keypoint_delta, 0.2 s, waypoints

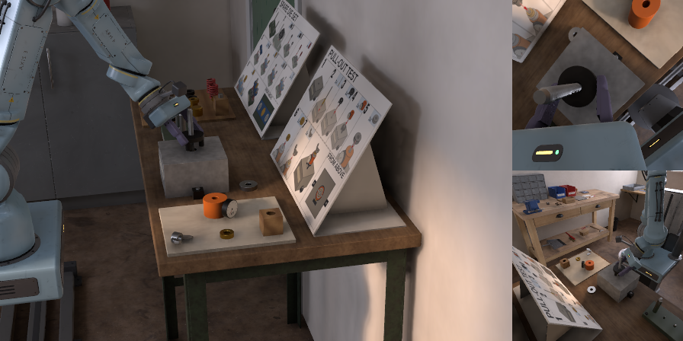R -175 685 1732, 59 75 -30, -45 0 -89, 55. Camera 801, -1 40 91, 100 2 0

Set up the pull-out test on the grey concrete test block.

R500506500495501492505500508
